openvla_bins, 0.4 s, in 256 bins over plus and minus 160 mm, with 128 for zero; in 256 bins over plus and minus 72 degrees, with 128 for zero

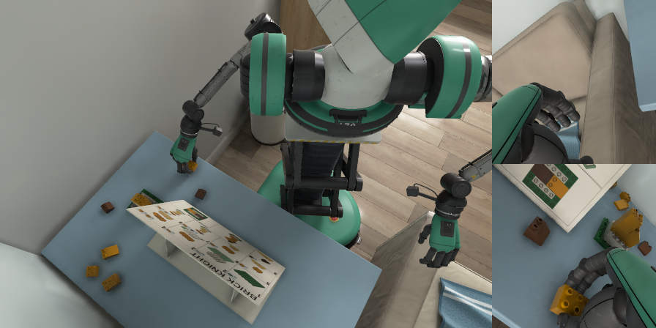R -202 5 1176, 3 46 89, -47 79 -39, 26, tips 15 26 124, 24 66 125, 6 67 125, -10 40 62, -21 40 56. L 517 252 937, 0 60 80, 16 -79 59, 46, tips 15 -17 124, 21 -77 125, 4 -78 125, -12 -78 122, -27 -80 109. Base. Camera 1782, -4 -46 -89

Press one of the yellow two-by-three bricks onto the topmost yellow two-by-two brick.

92 140 70 129 129 132 28 128 128 128 128 128 128 128 128 128 128 128 125 127 128 126 128 128 128 128 128 128 122 128 128 128 128 128 128 128 128 128 128 128 128 128 128 128 128 128 128
